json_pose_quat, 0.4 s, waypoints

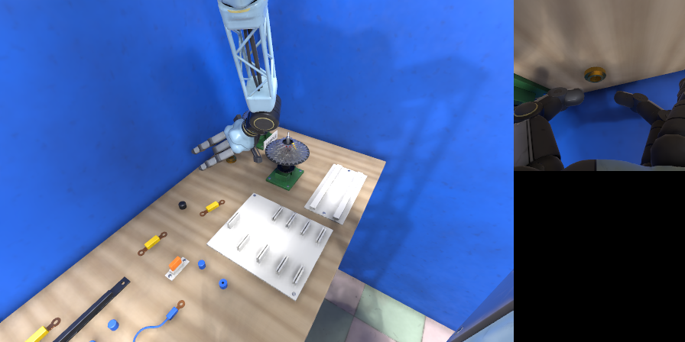R 878 -22 36, 59 16 -79, -8 99 14, 46, tips 0 -36 158, 30 124 157, 0 33 160, -30 125 157. Camera 184 282 597, 64 -39 -66, -53 -85 -1
{"arm": {"position": [0.878, -0.022, 0.036], "rotation": [0.314, -0.017, 0.946, 0.080], "gripper": 0.046, "thumb": [0.000, -0.036, 0.158], "index": [0.030, 0.124, 0.157], "middle": [0.000, 0.033, 0.160], "ring": [-0.030, 0.125, 0.157]}}

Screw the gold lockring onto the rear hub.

{"arm": {"position": [0.877, -0.023, 0.001], "gripper": 0.045}}
